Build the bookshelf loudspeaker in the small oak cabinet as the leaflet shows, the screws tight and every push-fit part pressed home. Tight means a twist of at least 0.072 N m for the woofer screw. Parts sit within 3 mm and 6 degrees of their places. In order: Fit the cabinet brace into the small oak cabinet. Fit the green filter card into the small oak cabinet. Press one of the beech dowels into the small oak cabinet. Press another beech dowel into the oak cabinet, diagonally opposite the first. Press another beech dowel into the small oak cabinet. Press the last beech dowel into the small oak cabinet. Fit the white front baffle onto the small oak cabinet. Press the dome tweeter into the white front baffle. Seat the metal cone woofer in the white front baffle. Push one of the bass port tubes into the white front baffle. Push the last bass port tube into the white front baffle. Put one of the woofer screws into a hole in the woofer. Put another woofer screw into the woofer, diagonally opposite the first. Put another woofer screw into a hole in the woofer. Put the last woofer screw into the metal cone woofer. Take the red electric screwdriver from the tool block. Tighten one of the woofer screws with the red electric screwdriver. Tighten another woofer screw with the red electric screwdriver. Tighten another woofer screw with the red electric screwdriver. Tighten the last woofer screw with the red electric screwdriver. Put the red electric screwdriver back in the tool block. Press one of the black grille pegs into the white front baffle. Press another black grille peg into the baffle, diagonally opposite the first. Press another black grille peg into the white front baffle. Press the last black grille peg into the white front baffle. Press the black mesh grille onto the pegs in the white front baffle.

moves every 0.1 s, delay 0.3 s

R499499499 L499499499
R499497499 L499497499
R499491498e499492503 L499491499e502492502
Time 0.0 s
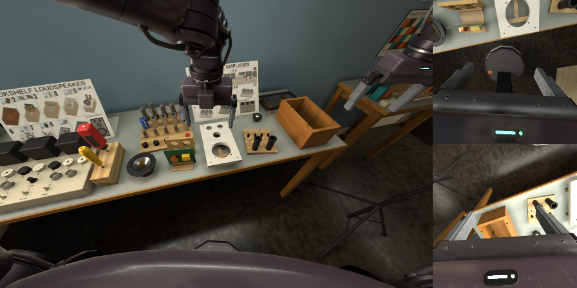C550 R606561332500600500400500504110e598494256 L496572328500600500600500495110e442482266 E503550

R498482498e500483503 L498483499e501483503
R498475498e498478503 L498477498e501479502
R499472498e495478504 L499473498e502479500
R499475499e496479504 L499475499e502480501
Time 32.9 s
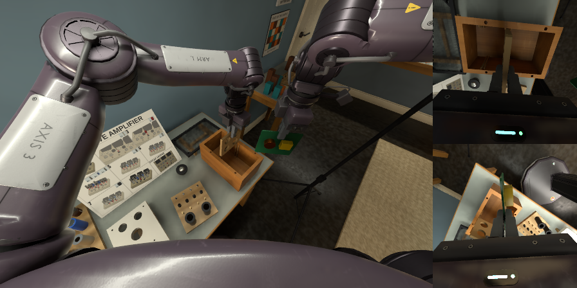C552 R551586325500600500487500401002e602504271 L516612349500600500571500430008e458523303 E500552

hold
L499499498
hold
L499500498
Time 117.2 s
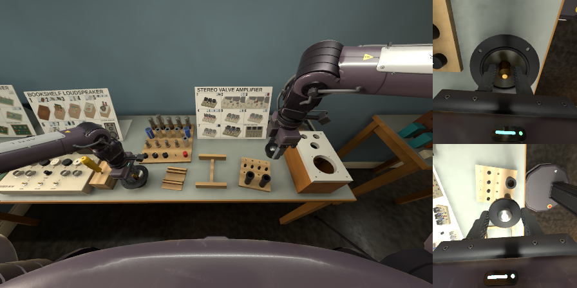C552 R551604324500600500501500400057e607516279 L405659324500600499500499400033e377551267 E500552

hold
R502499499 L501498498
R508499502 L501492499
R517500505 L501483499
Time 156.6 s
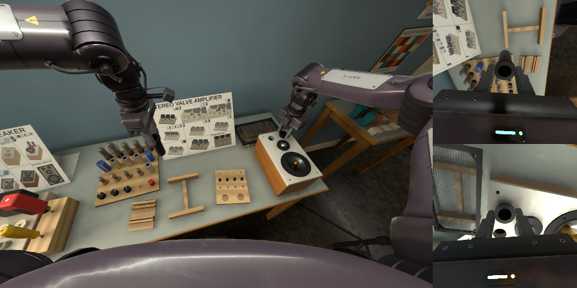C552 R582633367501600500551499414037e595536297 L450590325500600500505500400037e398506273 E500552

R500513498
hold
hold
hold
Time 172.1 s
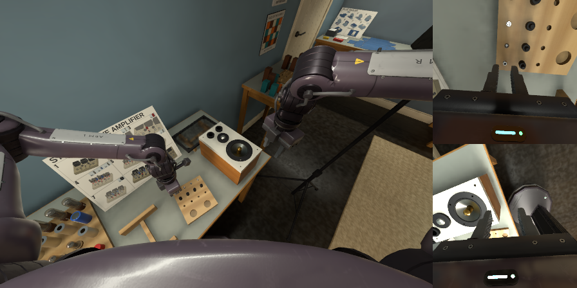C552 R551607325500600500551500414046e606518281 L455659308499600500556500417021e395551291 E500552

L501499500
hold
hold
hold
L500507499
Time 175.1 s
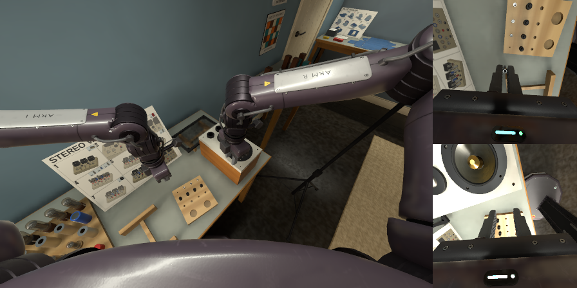C552 R510622324500600500553499415030e574523302 L449627312500600500556500417008e387535280 E500552

R455522498500499501500 L465469517e493491483
R460527498 L469471516e497489488
R470535498 L476478512e500489493
R481540498 L485485508e501493497
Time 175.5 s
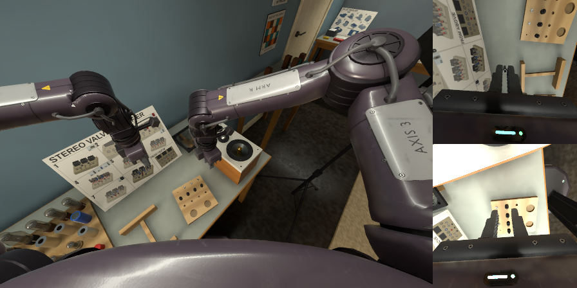C552 R491630324500600499555499417023e559528306 L435615319501600500556499417008e383529271 E500552

R492542498 L493493503
R499541499 L499497500
R501533499
R501522499
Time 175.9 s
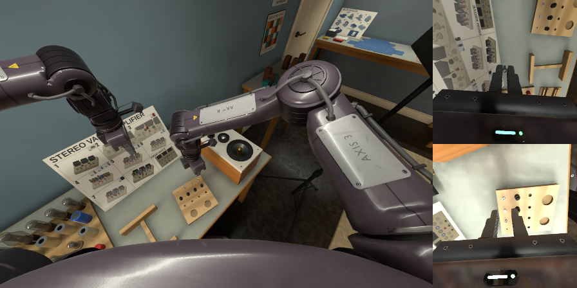C552 R479646323501600500555499417023e543538307 L425607324501600500556499417008e382526266 E500552

R501510499
hold
hold
hold
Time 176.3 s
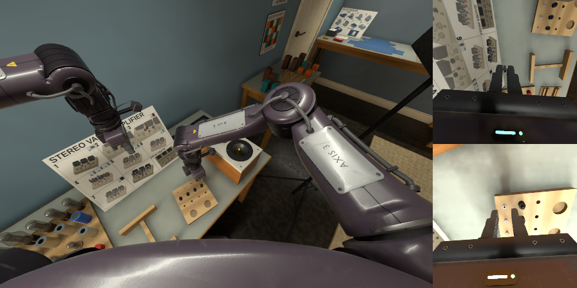C552 R478659323500600500555500417023e539548307 L425607324500600500556499417008e382526266 E500552

R501499499500499500500
hold
R501500499 L502499499
hold
hold
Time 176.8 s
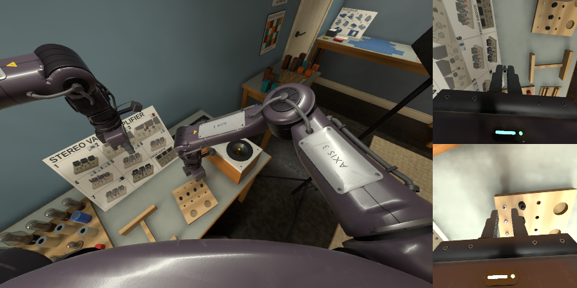C552 R478659323500600500556500417023e539549307 L425607324500600500556499417008e382526266 E500552

hold
R501506499
R501514500
R501515500e499517498
R502512499e502517499
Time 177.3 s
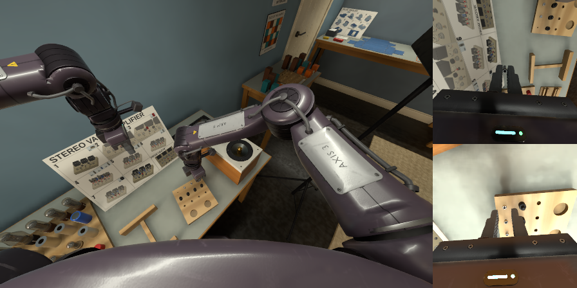C552 R478660323500600500556500417023e539549307 L425607325500600500556499417008e382526266 E500552

R502507499e500510499
hold
hold
R501499499500500500477
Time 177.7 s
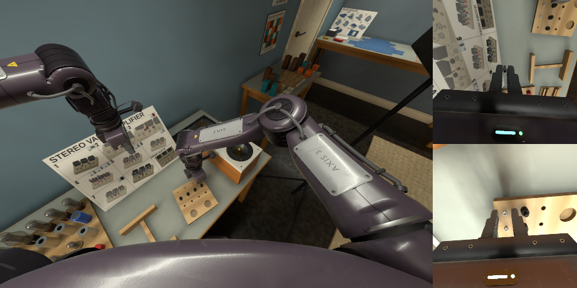C552 R479666323500600500556499417023e539555307 L425607325500600500556499417008e382526266 E500552

hold
hold
hold
hold
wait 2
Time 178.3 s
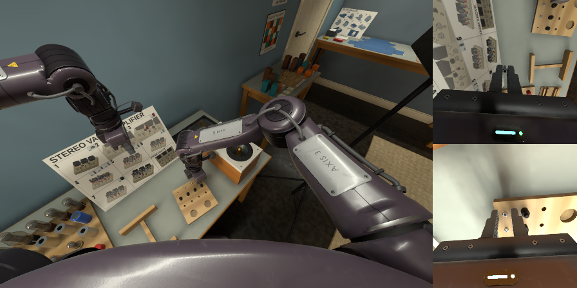C552 R479666324500600500556499417023e538555307 L425607325500600500556499417008e382526266 E500552

hold
R501498499
R501492499
R501484499
R501472499
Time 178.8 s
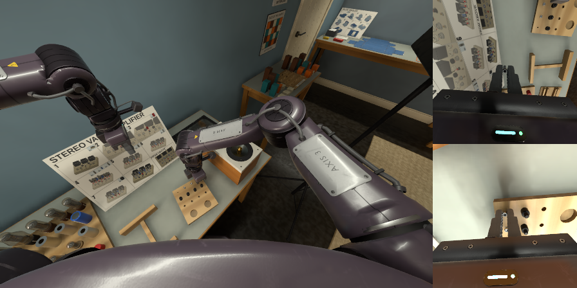C552 R479666324500600500556500417008e539555307 L425607325500600500556499417008e382526266 E500552

R501461499
R502453499
R502449498e508469499 L503500499
R503448499e508467497 L510501501500502500500
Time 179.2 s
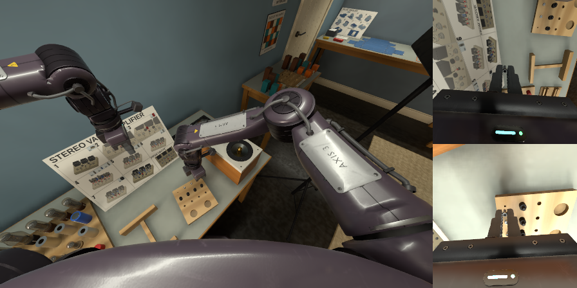C552 R478657324500600500556500417008e540551308 L425607325500600499556499417008e382526266 E500552

R507450499500500500500 L519502503500504500500
R519455499 L532503506500506500500
R532462499 L543505509501508500500
R543473500e539481496 L549506510501509500500e530490533
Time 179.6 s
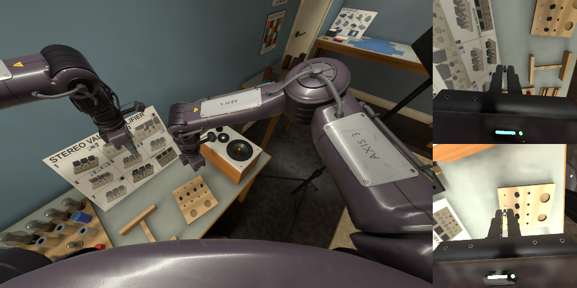C552 R479635324500600500556500417008e545537308 L428607325500600499554499416008e383525268 E500552

R549483500e540478492 L551506511500509500500e534491533
R551489499e541481489 L551506511500509500500e536495533
R551490498e543488488 L550507510501509500500e537498531
R551490498e544493486 L550507510501510499500e540500528
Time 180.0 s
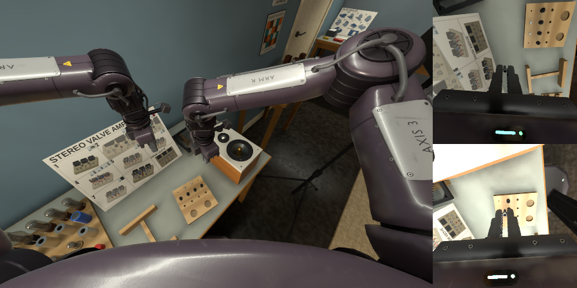C552 R494620324500600500556500417008e560527306 L446610330500600500543500410008e392521279 E500552

R551490499e543495483 L550507511500510499500e542501526
R552491499e542496480 L550506511500509500500
R552491499 L551506511501509500500
R552491499 L550507510501510500500
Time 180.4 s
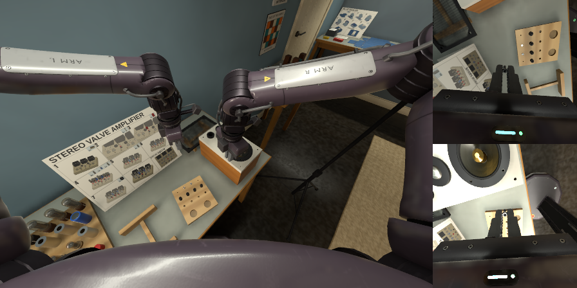C552 R519615324500600500556500417008e584520298 L470614336500600499528499404008e413519295 E500552

R551490499 L549507510500510499500
R550490499 L549507511500509499500
R549490499e529502472 L547508511501509500500e552508507
R547491499e525502473 L542512509501509500500e549510504
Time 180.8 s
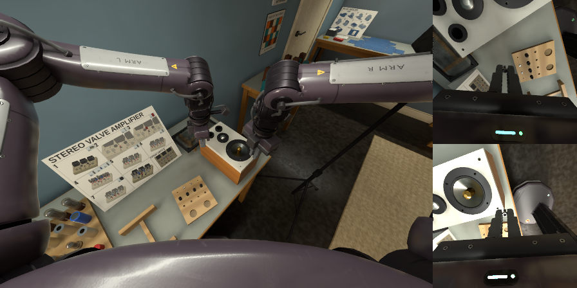C552 R541611324499600500556500417008e602520286 L492617341500600499514499401008e433522303 E500552

R543491498e521504476 L535517507501507499500
R532493499 L520519504501504499500
R520495500 L505517502
R508497499 L498510500
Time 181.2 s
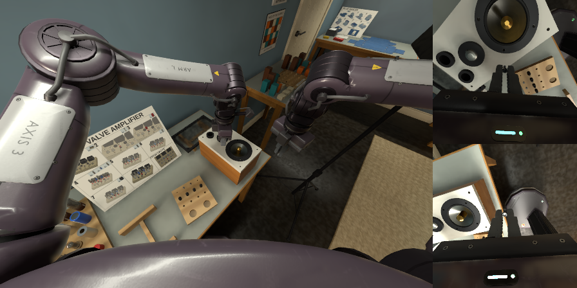C552 R562608324499600500556500417008e614522273 L511623345500600499501499400008e452527305 E500552

hold
hold
hold
hold
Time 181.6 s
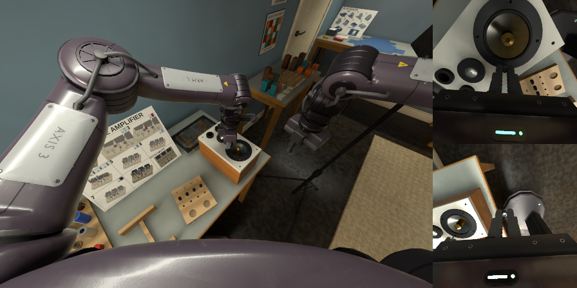C552 R568607324500600500556500417008e617523270 L513628346500600500500500400008e455530306 E500552

hold
R499499499
L497499499
hold
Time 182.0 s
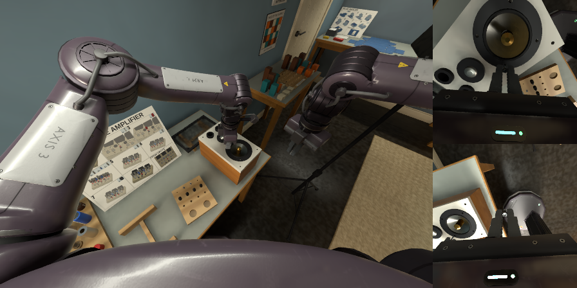C552 R568607324500600500556500417008e616523270 L513628346500600500500500400008e455530306 E500552

hold
hold
L499501498
L498503498
L498504498
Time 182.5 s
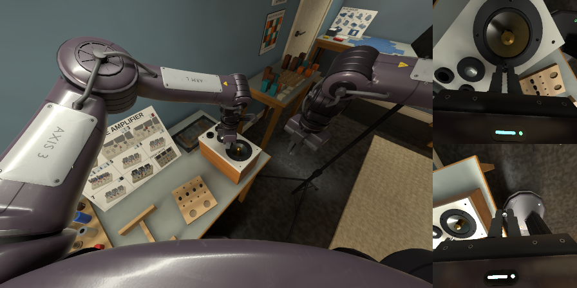C552 R568607324500600500556500417008e617523270 L513628346500600500500500400008e455530306 E500552

L498505498
L499505498
L499504499
L499504499
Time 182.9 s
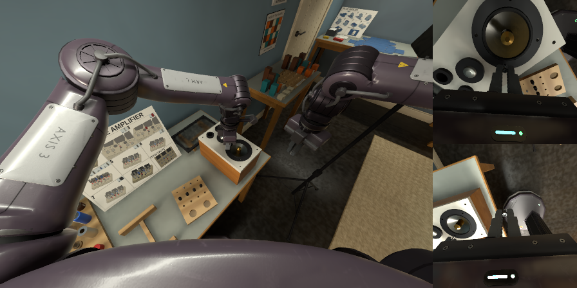C552 R568607324500600500556500417008e617523270 L513629346500600500500500400008e454531306 E500552

L499505498
L499505498
L499505499
L499503499
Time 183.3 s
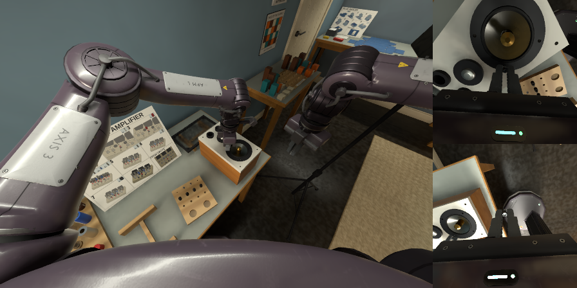C552 R568607324500600500556500417008e617523270 L513631346500600500500500400008e455532307 E500552

L499501499500500500500
hold
hold
L499499499
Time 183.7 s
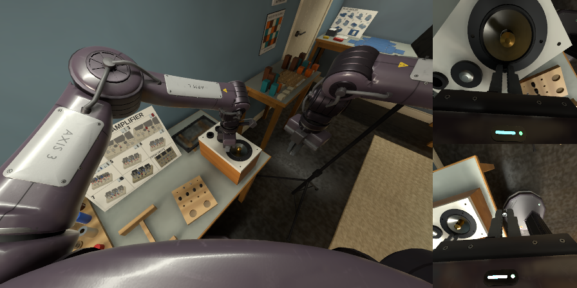C552 R568607324500600500556500417008e617523270 L513633346500600500500500400008e455533307 E500552

hold
hold
R499499499
L499499499500500500510
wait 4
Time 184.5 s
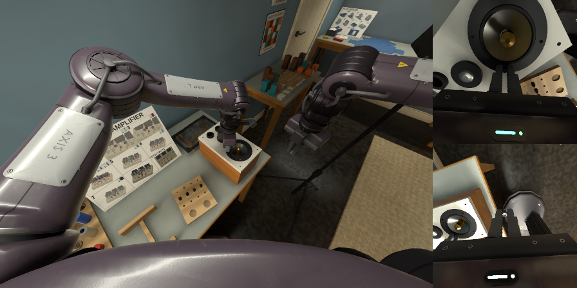C552 R568607324500600500556500417008e617523270 L513633346500600500500500400008e455533307 E500552

hold
L499496498
L499489498
L495480497
L485472494
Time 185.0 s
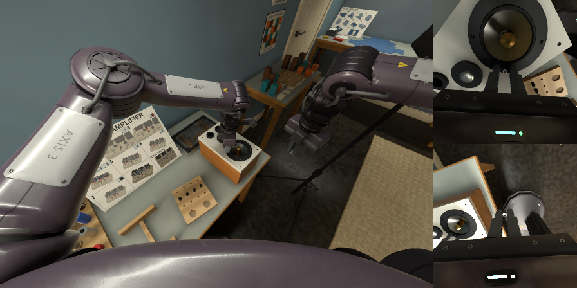C552 R568607324500600500556500417008e616523270 L513633346500600500500500400018e455533307 E500552

L474471490
L461478486
L453484483e456485493
L450487482e454486489
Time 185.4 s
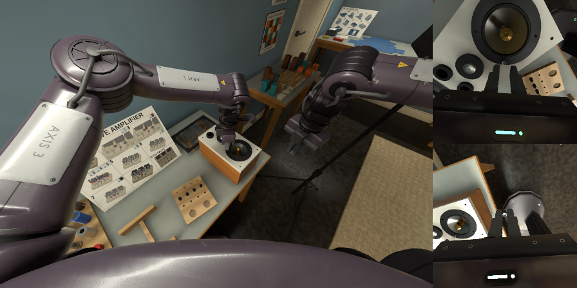C552 R568607324500600500556500417008e616523270 L510625345500600500500500400018e451528306 E500552

L450487482e455488486
L451487482e455491483
L451487482e457492480
L450487482e458494477
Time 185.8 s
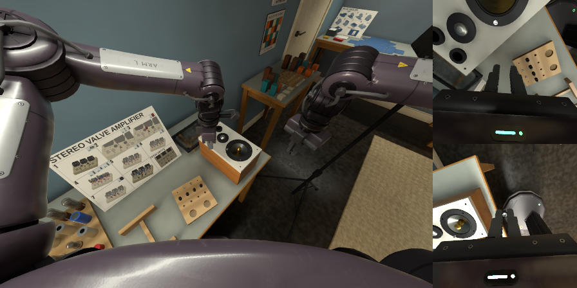C552 R568607324500600500556500417008e617523270 L492617338500600500500500400018e431521302 E500552

L451487482e460496474
L453488483e463498473
L460489485e470500476
L471492489e479501482
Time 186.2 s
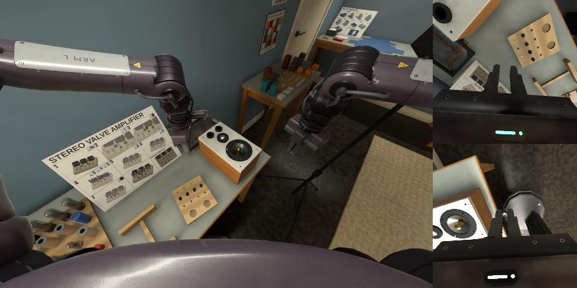C552 R568607324500600500556500417008e617523270 L471611331500600500500500400018e411517293 E500552

L482495493e489501490
Le497500497
L499499499
hold
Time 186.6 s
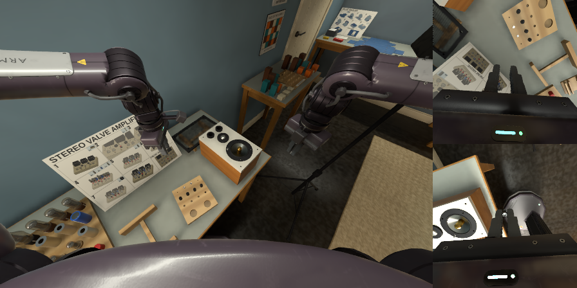C552 R568607324500600500556500417008e617523271 L454607325500600500500500400018e397517282 E500552

hold
B498501501
B490503503
B481505505
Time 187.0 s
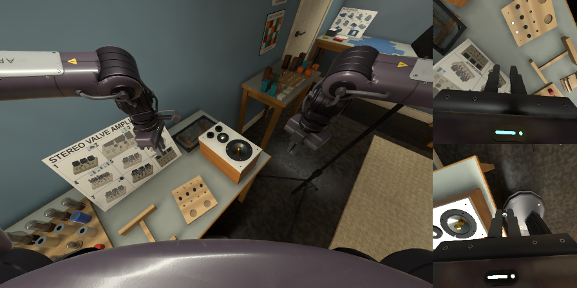C552 R568607324500600500556500417008e617523270 L452606325500600500500500400018e395517280 E500552

B480505506
B489503503
hold
hold
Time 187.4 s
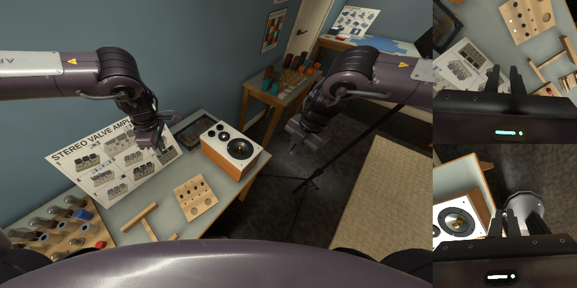C553 R568607323500600499556500417008e617523268 L452607324500600499500499400018e395516278 E500552

hold
hold
hold
hold
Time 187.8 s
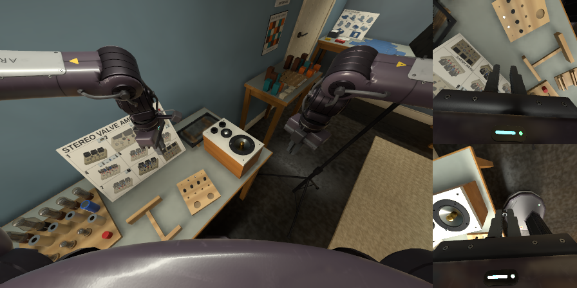C552 R569607325500600500556500417008e617523272 L452607326500600500500500400018e396517282 E500552

hold
hold
hold
R495503506500503500500
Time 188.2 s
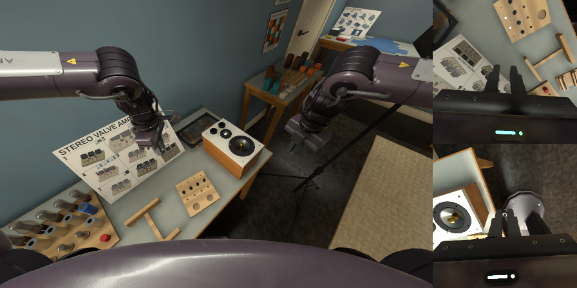C552 R568606324500600500556500417008e617523270 L452606324500600500500500400018e395517280 E500552

R489504511500507500500
R482507518500512500500
R477511524501515500500
R474513529501517500500
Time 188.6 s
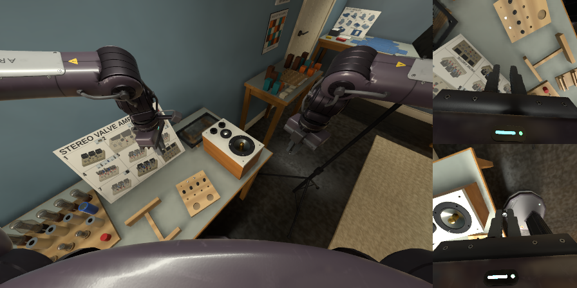C552 R567607325500600500554500416008e616523271 L452607325500600500500500400018e395517280 E500552

R473514530500518500500
R473514531501518500500
R474514530501518500500 L500499498
R476518527501517500500e468510526
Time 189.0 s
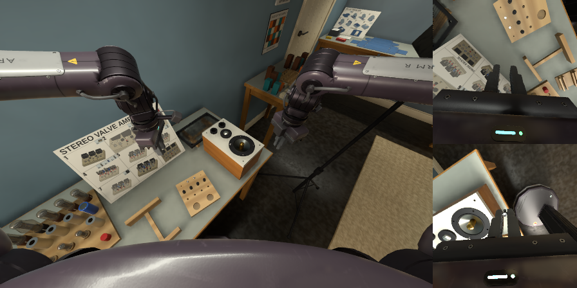C552 R557613338500600500532500405008e604523287 L452606325500600500500500400018e396517280 E500552

R479523522501514500500e471513522
R488522513501509500500e481514515
R496518504e490512509
R500510500
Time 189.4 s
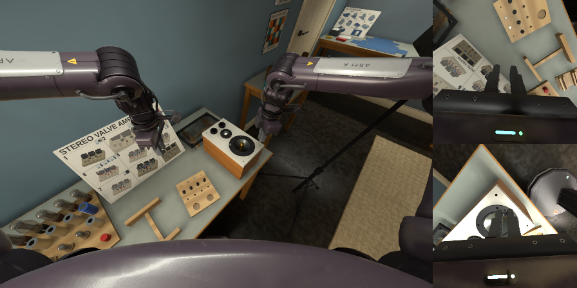C552 R547619349500600500508500400008e593526296 L452606324500600500500500400018e396517280 E500552

hold
R501499498500500501500
hold
R500500499
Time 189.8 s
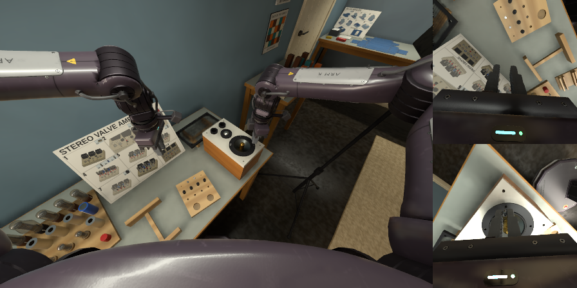C552 R544627353501600500500500400008e589531299 L452606324500600500500500400018e396517280 E500552

R500502499
R499503498
R499504497
R499504497
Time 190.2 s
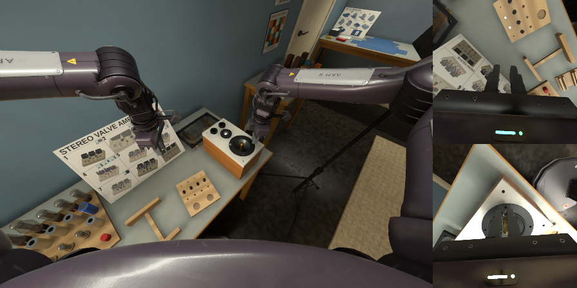C552 R544627353500600500500500400008e589531300 L452606324500600500500500400018e395517280 E500552

R500505498
R500505498
R501505498
R501507498
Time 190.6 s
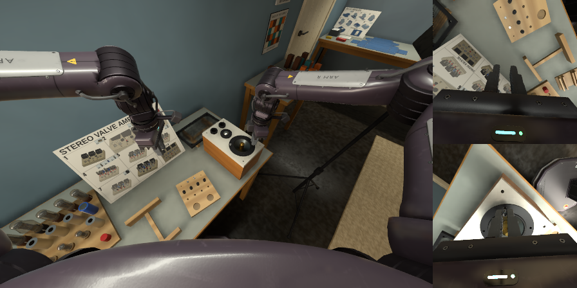C552 R543629353500600500500500400008e589532300 L452606324500600500500500400018e396517280 E500552

R500500499
hold
hold
hold
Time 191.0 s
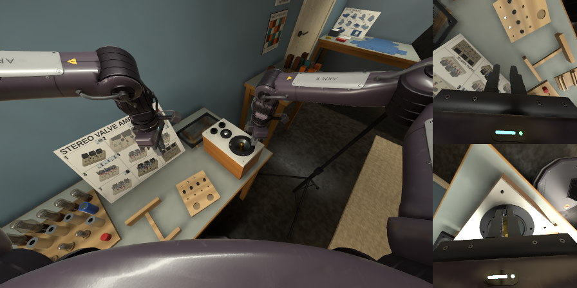C552 R543630353500600501500501400008e589533301 L452606325500600500500500400018e396517281 E500552

hold
hold
R501497498
R501493498
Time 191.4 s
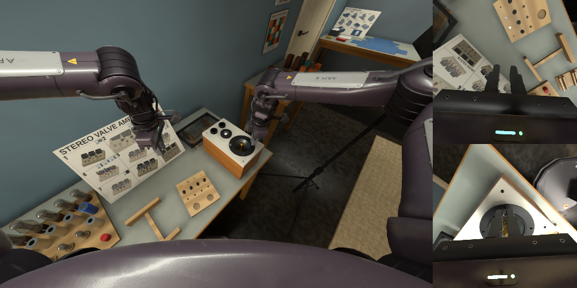C552 R543630353500600500500500400008e589533300 L452606324500600500500500400018e396517280 E500552

R501491498
R500493498
R500498499
R500502499
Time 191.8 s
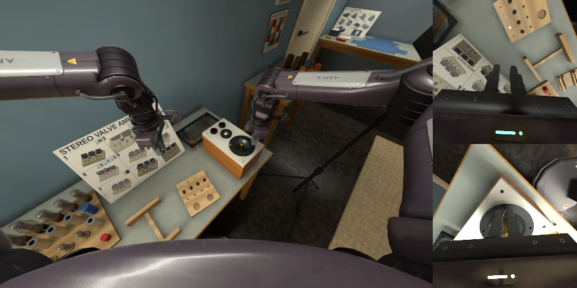C552 R543629352500600500500500400008e589532300 L452606324500600500500500400018e396517280 E500552

R501503499
hold
hold
R500499498
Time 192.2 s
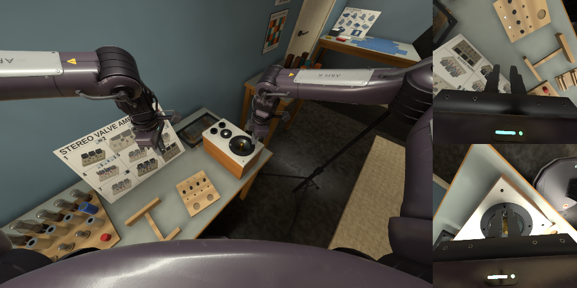C552 R543628352500600500500500400008e589532300 L452606324500600500500500400018e396517280 E500552

hold
R502501499
R503502499
R502504498
